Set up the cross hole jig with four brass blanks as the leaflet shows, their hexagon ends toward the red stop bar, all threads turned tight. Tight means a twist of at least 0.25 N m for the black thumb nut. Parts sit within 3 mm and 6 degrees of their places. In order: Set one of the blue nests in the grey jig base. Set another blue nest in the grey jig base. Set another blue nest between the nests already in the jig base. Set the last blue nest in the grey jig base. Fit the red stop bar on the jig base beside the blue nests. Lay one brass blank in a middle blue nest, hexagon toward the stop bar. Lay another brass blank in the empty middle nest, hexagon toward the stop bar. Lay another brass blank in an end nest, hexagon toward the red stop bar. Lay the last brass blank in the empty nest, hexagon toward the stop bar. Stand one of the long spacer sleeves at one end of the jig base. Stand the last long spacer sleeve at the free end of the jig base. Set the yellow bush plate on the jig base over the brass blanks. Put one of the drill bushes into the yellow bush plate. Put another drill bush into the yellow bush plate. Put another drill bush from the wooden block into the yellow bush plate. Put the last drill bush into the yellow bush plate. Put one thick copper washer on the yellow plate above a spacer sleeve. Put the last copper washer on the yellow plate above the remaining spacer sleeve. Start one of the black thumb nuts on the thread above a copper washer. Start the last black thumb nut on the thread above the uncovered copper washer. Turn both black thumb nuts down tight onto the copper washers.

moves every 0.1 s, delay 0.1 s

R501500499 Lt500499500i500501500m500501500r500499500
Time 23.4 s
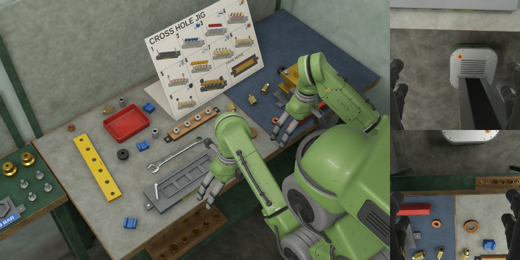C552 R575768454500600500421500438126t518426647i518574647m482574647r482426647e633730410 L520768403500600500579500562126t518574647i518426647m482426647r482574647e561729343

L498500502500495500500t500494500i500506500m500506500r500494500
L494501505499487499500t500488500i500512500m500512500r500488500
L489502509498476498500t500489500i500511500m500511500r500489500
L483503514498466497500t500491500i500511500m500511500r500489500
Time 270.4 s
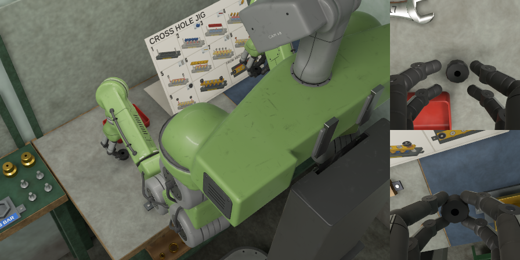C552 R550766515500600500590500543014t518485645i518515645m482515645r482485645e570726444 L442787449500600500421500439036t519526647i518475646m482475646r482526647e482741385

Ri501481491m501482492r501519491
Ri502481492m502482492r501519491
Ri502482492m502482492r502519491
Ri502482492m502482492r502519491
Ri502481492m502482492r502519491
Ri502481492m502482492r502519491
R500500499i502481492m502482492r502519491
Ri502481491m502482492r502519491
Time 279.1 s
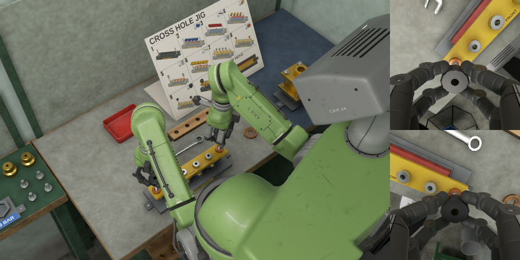C552 R518768446500600500545500589014t518485645i518515645m482515645r482485645e575726398 L471768410500600500597500477013t519514645i518485645m482485645r482515645e503731345

Ri503482492m503482492r503519492
R501500500i503482492m503482492r503519492
Ri503482492m503482492r503519492 L501500500
R502499499i503482492m503482492r503519492
Ri503482492m503482492r503519492
Ri503482492m503482492r503519492
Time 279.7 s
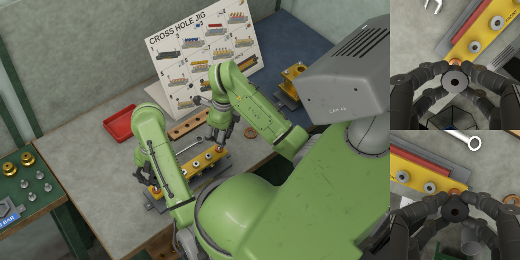C552 R518768447500600500545500589014t518485645i518515645m482515645r482485645e575726398 L471768410500600500597500477013t519514645i518485645m482485645r482515645e503732345

Ri503482492m503482492r503519491 Li501520491m501521491r501479491
R501500499i503482492m503482492r503519491 L501500498
R501501499i503482492m503482492r503519492 L501501498
R501504499i503482492m503482492r503519492 L501504498500500501500
R501507499i503482492m503482492r503519492e501501499 L501507498
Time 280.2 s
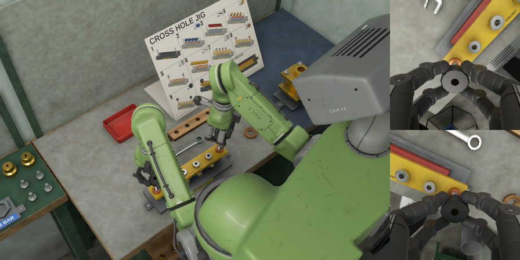C552 R518768446500600500545500589014t518485645i518515645m482515645r482485645e575726398 L471768410500600500597500477013t519514645i518485645m482485645r482515645e504732345

R501509499i503482492m503482492r503519492e501499499 L501510499
R501510499i503482492m503482492r503519492e501499499 L501510499
R501511499t499512495i503482492m503482492r503519492 L501510499
R500510499i503482492m503482492r503519492 L501509500
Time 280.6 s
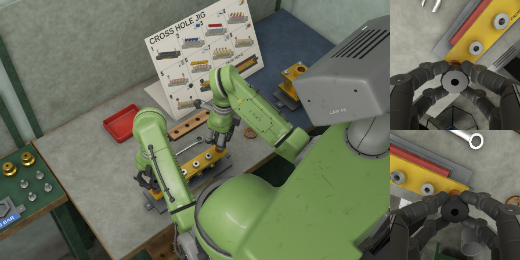C552 R518772446500600500545500589014t518485645i518515645m482515645r482485645e576726397 L472773410500600499597500477013t519514645i518485645m482485645r482515646e504735344

R500507499i503482492m503482492r503519492 L501507500
Ri503482492m503482492r503519492
Ri503482492m503482492r503519491
Ri503482492m503482492r503519492 Li501521491m501520491r501480491
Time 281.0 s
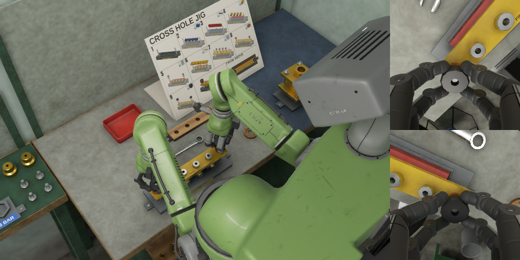C552 R518775446500600500545500589014t518485645i518515645m482515645r482485645e576728397 L472775410499600500597501477013t519514645i518485645m482485645r482514645e504737344

Ri503482492m503482492r503519492 Li501520491m501520491r501479491
R501501500500514499500i503481491m503481491r503520491 L501502499500514500500t499486494i501522490m501522490r501478490
R501502500500536499500i503480491m503480491r503520491 L501502499500535500500i501522490m501522490r501478490
R501502500500550500500t499513494i503481491m503481491r503520490 L501502499500550500500i501522490m501522490r501478490
R501501499500555500500i503481491m503481491r503520490 L501502499500555500500i501522490m501522490r501478490
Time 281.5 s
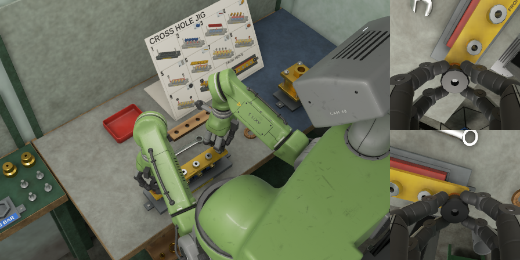C552 R518775446500600500565500576014t518485645i518514645m482515645r482485645e575729397 L472775410499600500589501455013t519514645i518485645m482485645r482514645e504736344

R501501500500555500500i503481491m503481491r503520491 L501502499500555500500i501522490m501522490r501478490
R501502500500555500500i503481491m503481491r503520491 L501502499500555500500i501522490m501522490r501478490e501490497
R501502500500556500500i503481491m503480491r503520491 L501502499500556500500i501522490m501522490r501478490
R501502500500556500500i503481491m503480491r503520491 L501502499499556500500i501522490m501522490r501478490
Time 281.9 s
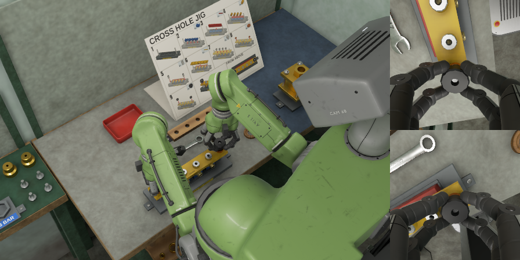C552 R518775446500600500600500506014t518485645i518514645m482515645r482485645e575733398 L472775410499600501529501404013t519514645i518485645m482485645r482514645e505733343

R501501500500555500500i503481491m503480491r503520491 L501502499499555500500i501522490m501522490r501478490
R501501500499555500500i503481492m503480491r503520491e499502501 L501502499500555500500i501522490m501522490r501478490e500497499
R501502500499556500500i503481492m503480491r503520491 L501502499500555500500i501522490m501522490r501478489
R501502499500555499500i503481491m503480491r503520491 L501502499500555500500i501522490m501522490r501478489
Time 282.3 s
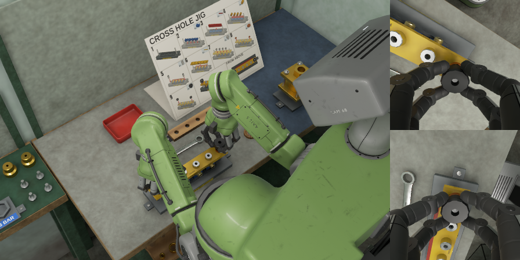C552 R518775446499600500565500424014t518485645i518515645m482515645r482485645e574736399 L472775410500600501442501419013t519514645i518485645m482485645r482515645e505729342

R501502499500555499500i503481491m503480491r503520491 L501502499499555500500i501522490m501522490r501478490
R501502500500555500500i503481491m503480491r503520491 L501502499499556500500i501522490m501522490r501478490
R501502500500556500500i503481491m503480491r503520491 L501502499500556500500i501522490m501522490r501478490
R501502500500556500500i503481492m503480491r503520491 L501502499500556500500i501522490m501522490r501478490e500498500
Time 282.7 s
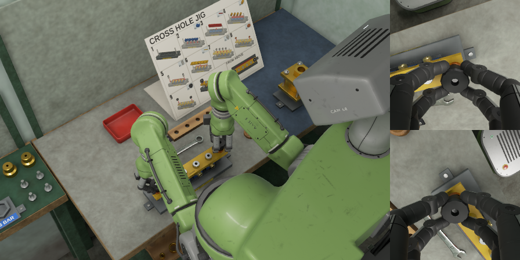C552 R518775446500600500491500400014t518485644i518515645m482515645r482485645e573739399 L472775410500600500401500486013t519514645i518485645m482485645r482514645e505726342

R501502500499555500500i503481492m503480491r503520491 L501502499500555500500i501522490m501522490r501478490
R501502500499555500500i503481492m503480491r503520491 L501502499499555500500i501522490m501522490r501478490e500500501
R501502500500555500500i503481492m503480491r503520491 L501502499499555500500i501522490m501522490r501478490
R501502500500556500500i503481491m503480491r503520491e501501499 L501502499500556500500i501522490m501522490r501478490e500502500
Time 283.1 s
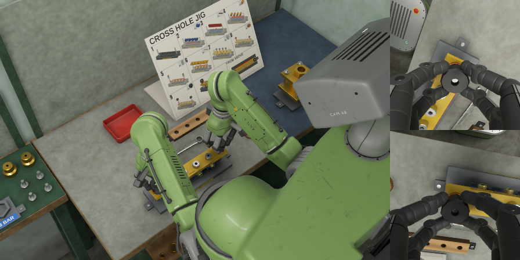C552 R518775446500600500421500438014t518485644i518515645m482515645r482486645e573741400 L472775410500600500422500562013t519514645i518485645m482485645r482514645e505725342

R501502500500556500500i503481491m503480491r503520491 L501502499500555499500i501522490m501522490r501478490
R501502500500555500500i503481491m503480491r503520491 L501502499500555500500i501522490m501522490r501478490
R501502500500555500500i503481492m503480491r503520491 L501502499500555500500i501522490m501522490r502478490
R501502500500555500500i503481492m503480491r503520491 L501502499500556500500i502522490m502522490r502478490
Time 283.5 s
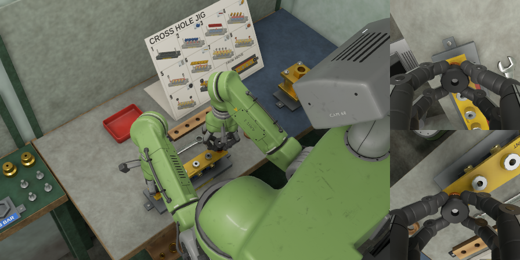C552 R518775446500600500401500515014t518485644i518514645m482515645r482485645e573741400 L472775410500600500491500600013t519514645i518485645m482485645r482514645e505723341

R501502500500555500500i503481492m503480491r503520491 L501502499499556500500i502522490m502522490r502478490
R501502500500555500500i503481492m503480491r503520491e504487497 L501502499499555500500i502522490m502522490r502478490e499513502
R501502500500556500500i503481492m503480491r503520491e505486496 L501502499500555500500i502522490m502522490r502478490e500520501
R501502500500556501500i503481492m503480491r503520491 L501503499500555500500i502522490m502522490r502478490
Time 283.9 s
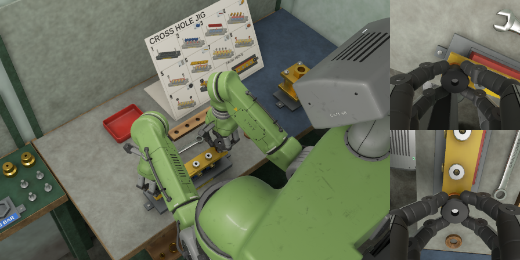C552 R518775446500600500442500582014t518485644i518514645m482515645r482485645e574737399 L472775410500600499566501575013t519514645i518485645m482485645r482514645e505725342

R501502500500541500500i503481492m503480491r503520491 L501502499500541500500i502522490m502522490r502478490
R501502500500520500500i503481492m503480491r503520491 L501502499500520500500i502522490m502522490r502478490
Ri503481492m503480491r503520491 Li502522490m502522490r502478490
Ri503481492m503480491r503520491 Li502522490m502522490r502478490
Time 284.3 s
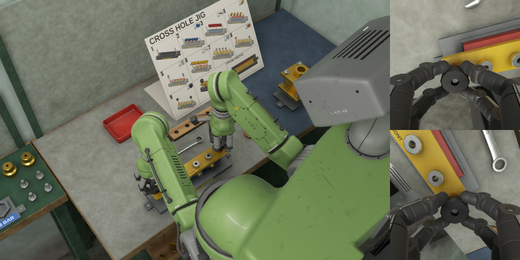C552 R518776446500600500486500599014t518485644i518514645m482515645r482485645e573739399 L472775410499600500593500537013t519514645i518485645m482485645r482514645e505725341

Ri503482492m503481492r503519492 Lt499487494i502521490m502521490r502479490
Rt500506498i501491497m501491497r501509497 Lt499494498i501510496m501510496r501489496
R501501500t500499500i500500501m500499500r500501500 Lt500501500i500500501m500500501r500500501
Ri500501500m500501500r500499500 Li500499500m500499500r500501500
Rt500499500i500501500m500501500r500499500 Lt500501500i500499500m500499500r500501500
R501501499500485500500t500499500i500502500m500502500r500499500 L501502499499486500500t500502500i500499500m500499500r500502500
R501501499500462500500t500497500i500503500m500503500r500498500 L501501499500463500500t500503500i500497500m500497500r500503500
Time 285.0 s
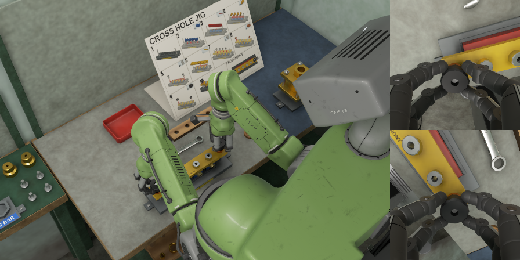C552 R518776446500600500484500599018t518482645i518516645m482517645r482483645e573739399 L472776410499600500592500538017t519516646i518483646m482483645r482517646e505725341

R501501499500446500500m500503500r500498500 L501501499500448500500t500507500i500494500m500494500r500507500
R501500499500442500500 L501500499500444500500t499506500i500492500m500493500r500507500
R501499499500442500500 L501499499500443500500t499504501i500495501m500495501
R501499499500442500500t500499500i500503500m500502500r500497500 L500499499500443500500i500498501m500499501r500502501
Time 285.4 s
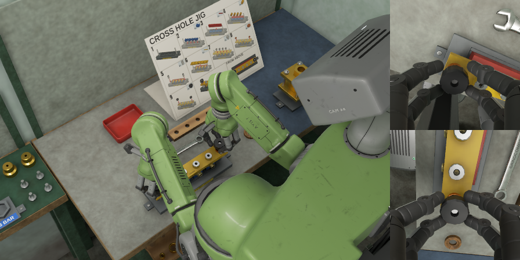C552 R518776446500600500420500559024t518480645i518519645m482520645r482481645e574736398 L472776410500600499541501591031t519523646i518477646m482476646r482523646e505728342

R501499499500443500500t500499501m500502501 L500499499500444500500
R501499500500442500500t500499501i500503501 L501500499500444500500m500501500
R500499500500442500500t500498501m500502501r500498501 L501500499500444500500
R500500499500442500500i500502501 L501500499500444500500
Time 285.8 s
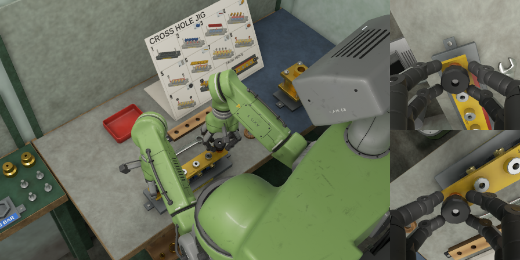C552 R518776446500600500403500477028t518478646i518522646m482522646r482478646e575732398 L472776410500600500460500591032t518524647i518476647m482476647r482524647e505732343

R501500499500442500500t500498501m500502501 L500499499500443500500
R501499499500443500500r500499500e501496500 L500499499500443500500e499503502
R501499499500442501500m500501500 L501500499500444500500
R500499499500442501500 L501500499500444500500
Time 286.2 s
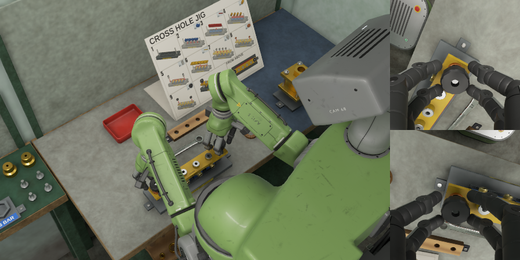C552 R518776446500600500463500407031t518476647i518523646m482524647r482476646e576729397 L472776410500600500402500521032t518524647i518476647m482476646r482524647e504736343

R501500499500442500500 L500499500500443500500
R501499499501442500500 L500499500500443500500
R501500500501442500500 L501500499500444500500
R500500499500442500500e499500501 L501500499500444500500
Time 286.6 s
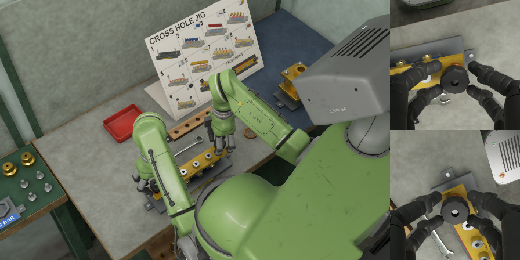C552 R518776446500600500537500407031t518476647i518523646m482524646r482476646e576726397 L472776410500600500414500449032t518524647i518476647m482476646r482524647e504739344

R500499499500442500500 L501500499500444500500
R501499499500442500500e499501501 L500499500500444499500
R501499499500442500500e499502501 L501498499500444499500
R501500499500442500500 L501500499500443500500
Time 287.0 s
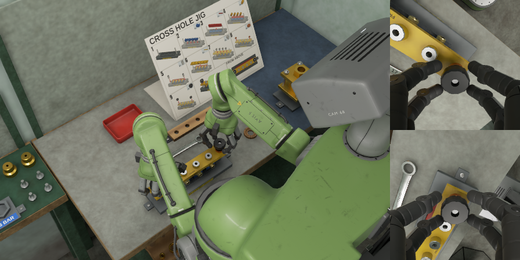C552 R518776446500600500598500478031t518476647i518523646m482524646r482476646e576726397 L472776410500600500490500400032t518524647i518476647m482476646r482524647e503741345

R500499499500442500500 L501500499500443500500
R501499499500442500500 L501499499500444500500
R501500500500442500500e499505501 L500499499500444500500e502486496
R501500499500442501500e498510502 L500500499500444500500e502486496
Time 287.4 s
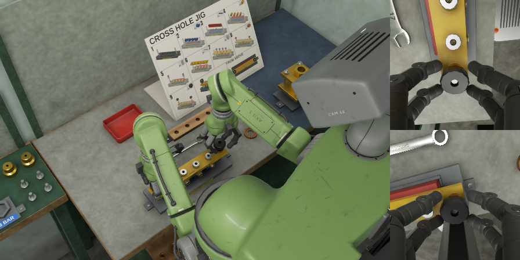C552 R518776446501600500586499551031t518476647i518523646m482524646r482476646e576723397 L472776410500600500559500420032t518524647i518476647m482476646r482524647e503741345

R500499499500457501500 L501500500500458501500
R501500499500480500500 L501500499500480501500
hold
hold
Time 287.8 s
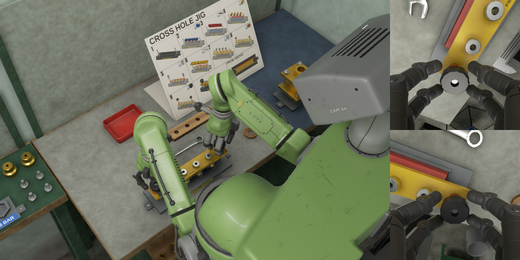C552 R518776446500600500551500586031t518476647i518523646m482524646r482476646e576725397 L472776410499600500590501457032t518524647i518476647m482476646r482524647e504738344

Rt500501500 Lt500499500i500501500r500499500
R500500499500500500500t500507500i500494500m500494500r500505500 L501500499t500494500i500506500m500506500r500493500
Rt500511500i500490500m500489500r500511500 L501501499t500490500i500511500m500511500r500489500
Rt500505499i500494499m500493499r500506499 Lt500495499i500507498m500507498r500492498
R501500500500504500500t500509496i500487495m500487495r500513495 L500500499500503500500t500499500i500502500m500501500r500498500
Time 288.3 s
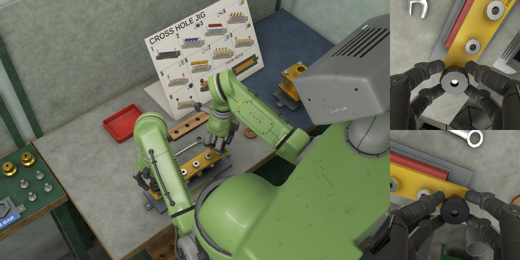C552 R518776446500600500551500586021t518482647i518519647m482519647r482480646e576725397 L472776410499600500590501457022t518518647i518481647m482481647r482519647e504738344

R501500500500522500500t500511494i500484492m500483492r500516493 L500499499500522500500t500495498i500507498m500506498r500494498
R501499499500542500500i500485494m500485493r500514494 L501499499500542500500t500487495i500517494m500516494r500484494
R501498499501552500500i500487495m500487495 L501499499500552500500t500482492i500525488m500524489r500474488
R501498499501553500500t500511496i500485494m500485494r500516494 L501499499500553500500t500482492i500526487m500525488r500474487
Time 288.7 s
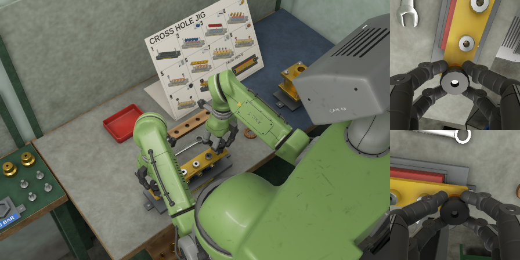C552 R518776446500600500575500566015t519484645i518515645m482515645r482484645e576727397 L472776410499600500572500431016t519515646i518484646m482484646r482515646e504737344

R501498499500553500500t500513494i500482492m500482492r500519492 L501498499500553500500i500525488m500524489r500476488
R501498500500554500500t500515494i500480491m500480491r500521491 L501498499500553500500
R501498500500554500500t499514494 L501498499500553500500t499484493
R501497500501553500500t499515494i500478490m500478490r500523490 L501498499500554500500r500476488
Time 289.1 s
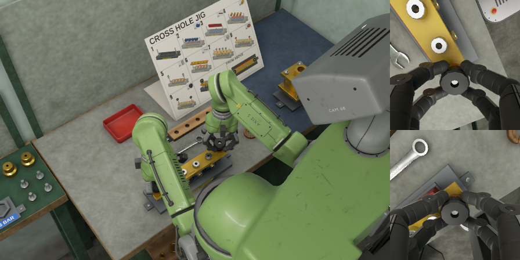C552 R518777446500600499598500483013t519486645i518515645m482515645r482484645e575732398 L471776410500600500492500400013t519514646i518485646m482485645r482514646e505733342

R501497500501553500500 L501498499500554500500
R501497500500553500500 L501497499500553500500
R501497500500554500500 L501497499500553500500
R501497500500553500500 L501497499500553500500
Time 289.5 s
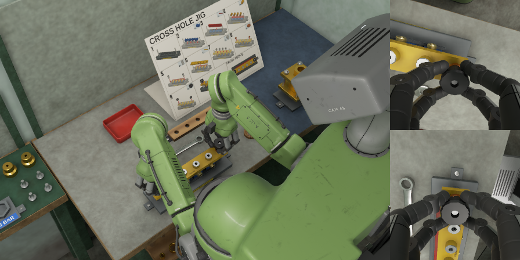C552 R518777446500600500565500424013t519486645i518515645m482515645r482485645e575735398 L471776410500600500430500429013t519514646i518485646m482485645r482514646e505731342

R501497499500553500500 L501497499500553500500
R501497499500553500500 L501497499500553500500
R501497500500554500500 L501497499500554500500
R501497499500554500500 L501497499500554500500
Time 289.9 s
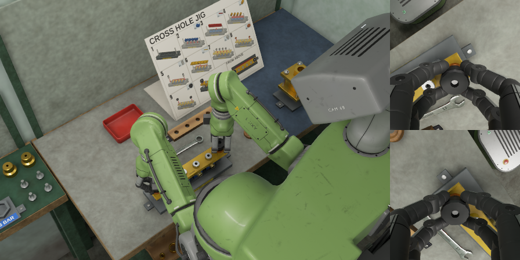C552 R518777446500600499481499402013t519486645i518515645m482515645r482485645e574740399 L471777410500600500400500510013t519514646i518485646m482485645r482514646e505726342

R501497499500553500500 L501497498501554500500e499498501
R501497500500553500500i501477489m501477489r501522490 L501497498501553500500
R501496500500553500500 L501497498500553500500e499501502
R501496500500554499500 L501497499500554500500
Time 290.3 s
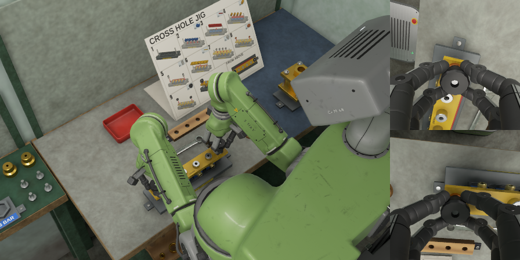C552 R518777446499600500423499436013t519487645i518515645m482515645r482485645e573742399 L472777410501600500430500571013t519514646i518485646m482486645r482514646e505725341

R501496500500554500500e498495502 L501497499500554500500e499499502
R501496500501553500500e499496501 L501496499500553500500e499502502
R501496500501553500500e499496501 L501496499500553500500e499501501
R501496500500553500500e499496501 L501496499501553500500e500499501
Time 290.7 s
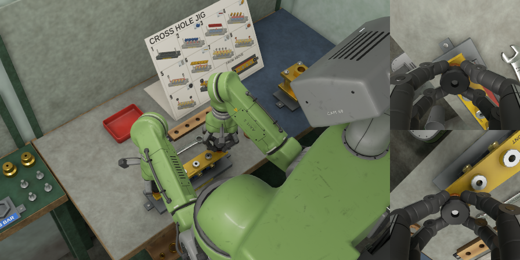C552 R518777446500600500401500511013t519486645i518515645m482515645r482485645e573741399 L472777410500600499502501600013t519514646i518485646m482486645r482514646e505726342

R501496500500553501500e499496502 L501496499501554500500e500499500
R501496500501553500500 L501496499500554500500e499498501
R501496499501553500500i501478490m501478490r501522490e497500502 L501496499500553501500i501525488m501523489r501476488e499498501
R501496499500550500500i501478490m501478490r501522490 L501496499500550500500i501525488m501523489r501476488e500498501
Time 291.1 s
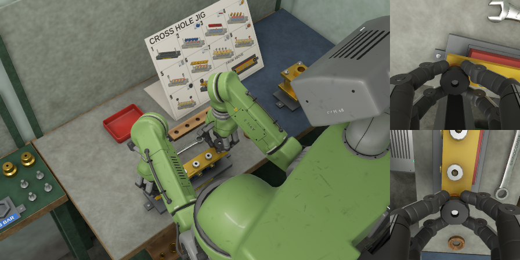C552 R518777446500600500438500578013t519486645i518515645m482515645r482485645e573741399 L472777410500600499573500569013t519514646i518485646m482486646r482514646e505726341

R501496499500532501500i501478490m501478490r501523489 L501496499500531500500t498484492i501525488m501523489r501476488
Ri501478489m501477489r501523489 L501496499501512500500i501525488m501523489r501476488
Ri501478489m501478489r501523489 Li501525488m501523489r501476488
Ri502478489m502478489r502523489 L501496499500500500500i502525488m502523489r502476488
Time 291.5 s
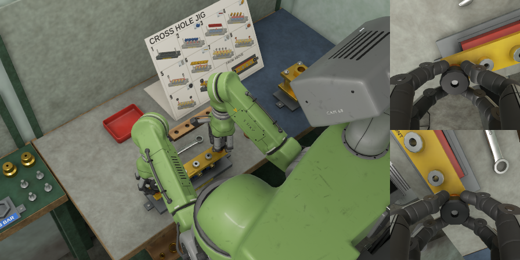C552 R518777446500600500481500598013t519486646i518515645m482515645r482485645e573742399 L472777410500600500596500527013t519514646i518485646m482485646r482514646e506726341

Ri502478490m502478490r502523489 Li502525488m502523489r502476488
Ri502478490m502478490r502523489 Li502524488m502523489r502476488
Rt499511496i501483493m501483493r501517493 Lt499487495i501519492m501518493r501481492
R501495499t500504499i500494498m500494498r500506498 L501495499t500496499i500507498m500506498r500493498
Rt500499500i500501500m500501500r500499500 Lt500501500i500499500m500499500r500501500
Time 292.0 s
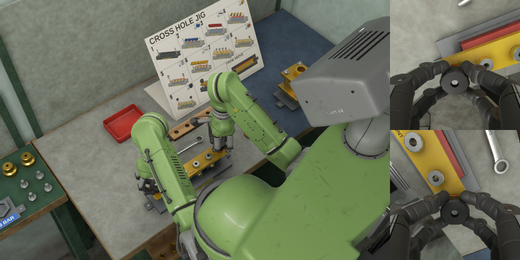C552 R518777446500600500481500598013t519486646i518515645m482515646r482485646e573742399 L472777410500600500596500527013t519514646i518485646m482485646r482514646e506726341

hold
R501496499500496500500t500499499i500501499m500501499r500499499e500493500 L501496499500496500500t500501499i500499499m500499499r500501499e499500502
R502498499500477500500t500499499i500501499m500501499r500499499e500495500 L501498499500476500500t500502499i500498499m500499499r500501499e499504502
R501500499500456500500t499494500i500505500m500505500r500496500 L500500499500455500500t500506500i500495500m500495500r500505500
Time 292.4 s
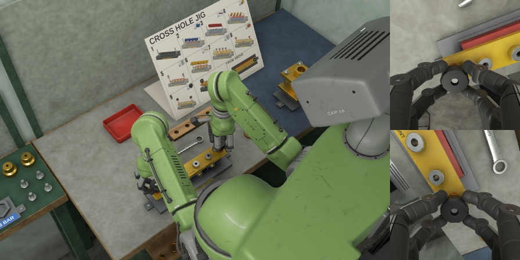C552 R518775446500600500475500597019t520483646i518518646m482518646r482481646e573740399 L472775410500600500594500533019t519517646i518482646m482482646r482517646e505726342

R501501499500445499500t499493500i500506500m500506500r500495500 L500501499500444500500t500507500i500493500m500494500r500508500
R501500500500443500500i500506501m500505501 L501500499500443500500i500494500r500508500
R501500499500444500500i500503501 L501500498499443500500i500497500m500498500r500504500
R501499499500444500500t500500501r500499501 L501499499500442500500r500501500
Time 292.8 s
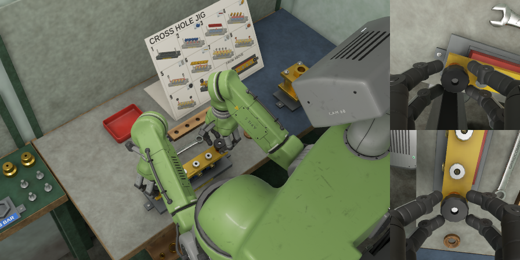C552 R518775446500600500418500558030t519477646i518523646m482523646r482477646e574738399 L472775410500600500550500586031t519524646i518476646m482477646r482524646e505729342

R501499499500443500500 L501500499500442500500r500499500
R501499499500443500500 L501500499500443500500
R501500499500444500500 L501500499500443500500
R500500499500443500500e500496500 L501499499500443500500e499504502
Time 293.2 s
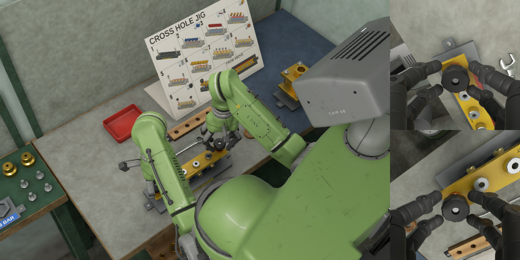C552 R518775446500600500405500468032t519476647i518524647m482524647r482476647e575733398 L472776410500600500458500591033t519524646i518475646m482476646r482524646e504735343

R500499499500443500500e499501501 L501499499500442500500e499499501
R501498500500443500500 L500499499500442500500
R501499499500443500500e500497500 L501500499500442500500e499501502
R501499499500443500500e500500500 L501499500500443500500e499498501
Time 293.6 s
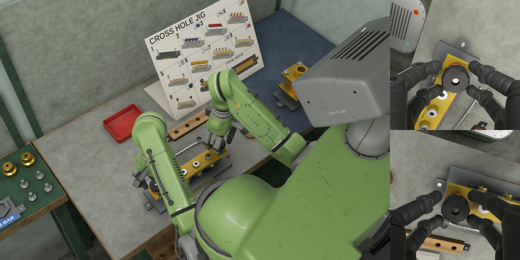C552 R518775446500600500452500412032t519477647i518524647m482524647r482476647e575733398 L472776410500600500407500537033t519524646i518475646m482476646r482524646e504735343

R500499499500444500500e499502501 L501500499500443499500e499498501
R500499499500444500500 L500499499500443500500
R500499499500443501500e500497500 L500499499500442500500e500500501
R501499499500443501500 L501499500500443500500
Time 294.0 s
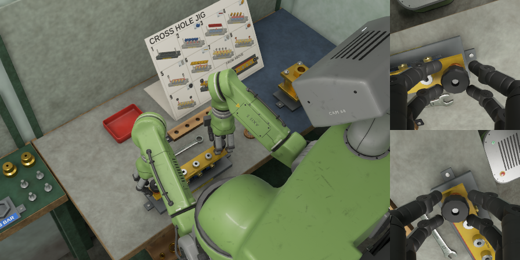C552 R518775446500600499534499406032t519477647i518524647m482524647r482476647e575732398 L472776410500600500411500454033t519524646i518475646m482476646r482524646e504736343

R501500499500443500500 L501499499500442500500
R501500499501443500500 L501499499500442500500
R501499500500443500500 L501499499500443500500
R501499499500444500500 L501500499500443500500
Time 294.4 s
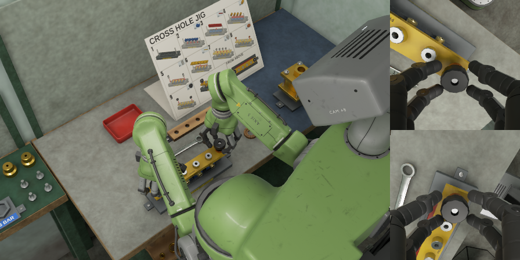C552 R518776446500600500593500463032t519477647i518524647m482524647r482476647e575729397 L472775410500600500477500403033t519524646i518475646m482476646r482524646e504738344

R501499499500444501500 L501500499500443500500
R501499499500443501500e500498500 L500499500500443500500
R501499499500443500500e499502501 L500499500500443500500
R500499500500447500500 L501499499500446500500
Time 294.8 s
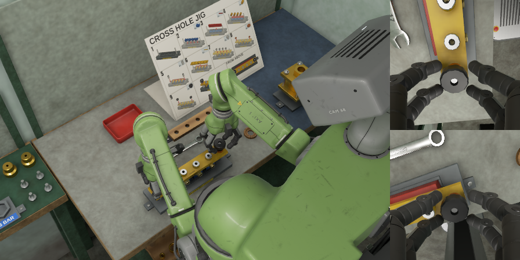C552 R518775446500600500589500545032t519477647i518524647m482524647r482476647e576726397 L472776410500600500558500418033t519524646i518475646m482476646r482524646e504741345

R500499500500467500500 L501499499500466500500
R501500499500488500500 L501499499500488500500
hold
hold
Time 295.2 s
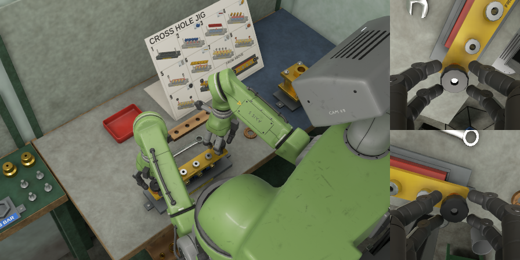C552 R518776446500600500556500583032t519477647i518524647m482524647r482476647e576725397 L472775410500600500591500458033t519524646i518475646m482476646r482524646e504741345

Rt500504500i500497500m500497500r500504500 L500500499t500499500i500502500m500502500r500498500
Rt500506500i500491500m500492500r500509500 Lt500493500i500507500m500508500r500492500
R500500499t500506500i500489500m500490500r500506500 Lt500489500i500511500m500510500r500489500
R500500499500504500500t500506500i500494500m500495500r500506500 L501500499500503501500t500499500i500502500m500502500r500498500e501498500
